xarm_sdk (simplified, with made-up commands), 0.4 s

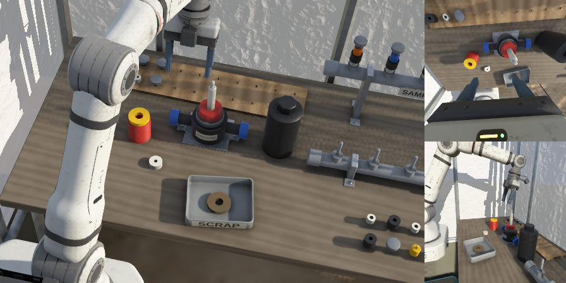R 530 -127 227, -27 -1 -96, 0 -100 1, 76. Camera -530 -320 1354, 61 7 -79, 19 -98 6
arm.set_servo_cartesian([530.3, -126.9, 226.6, 179.5, 15.4, 0.0])
arm.set_gripper_position(587)

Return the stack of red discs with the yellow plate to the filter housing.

arm.set_servo_cartesian([501.0, -38.2, 193.9, 179.6, 2.8, 0.0])
